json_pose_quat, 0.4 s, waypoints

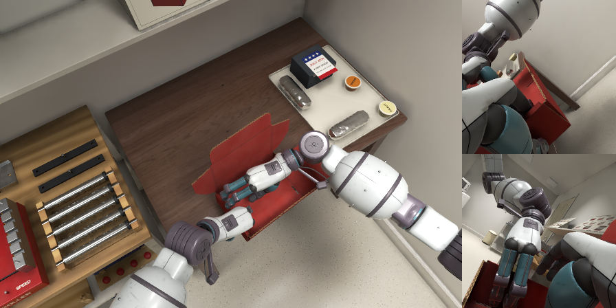R 553 -72 835, 9 61 -79, 11 78 62, 75, tips 21 10 153, 30 106 155, 5 106 154. L 509 -26 783, 23 -10 -97, 1 99 -10, 3, tips 22 -49 151, 29 -73 154, 6 -72 153. Base. Camera 263 86 1754, 42 -20 -89, -51 -86 -5
{"right": {"position": [0.553, -0.072, 0.835], "rotation": [0.026, 0.065, 0.943, 0.326], "gripper": 0.075, "thumb": [0.021, 0.010, 0.153], "index": [0.030, 0.106, 0.155], "middle": [0.005, 0.106, 0.154]}, "left": {"position": [0.509, -0.026, 0.783], "rotation": [0.116, -0.003, 0.992, -0.050], "gripper": 0.003, "thumb": [0.022, -0.049, 0.151], "index": [0.029, -0.073, 0.154], "middle": [0.006, -0.072, 0.153]}, "base": [0.000, 0.000, 0.000]}

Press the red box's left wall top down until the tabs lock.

{"right": {"position": [0.560, -0.068, 0.808], "rotation": [0.014, 0.027, 0.944, 0.327], "gripper": 0.076}, "left": {"rotation": [0.117, -0.003, 0.992, -0.051], "gripper": 0.000, "thumb": [0.023, -0.066, 0.145], "index": [0.030, -0.059, 0.148], "middle": [0.006, -0.062, 0.148]}}
